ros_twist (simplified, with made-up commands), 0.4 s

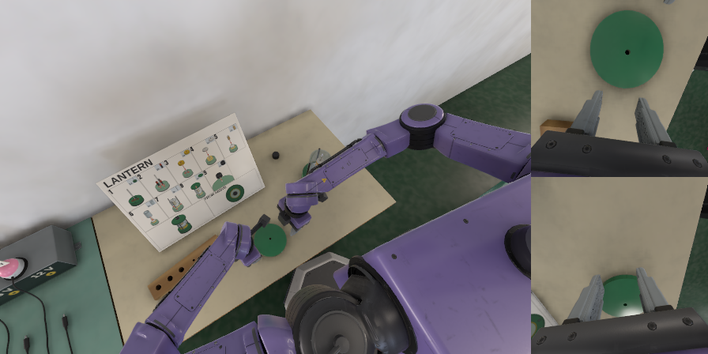R 316 160 47, -3 13 -99, -98 -21 0, 49. L 287 301 45, 3 -14 -99, -98 -21 0, 50. Base. Camera 120 299 814, 44 -16 -88, -39 -92 -3

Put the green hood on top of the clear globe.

right_twist: {linear: {x: 0.000, y: 0.000, z: 0.000}, angular: {x: 0.00, y: 0.00, z: 0.00}}
right_gripper: {position: 0.049}
left_twist: {linear: {x: 0.000, y: 0.000, z: 0.000}, angular: {x: 0.00, y: 0.00, z: 0.00}}
left_gripper: {position: 0.050}
cmd_vel: {linear: {x: 0.000, y: 0.000}, angular: {z: 0.000}}
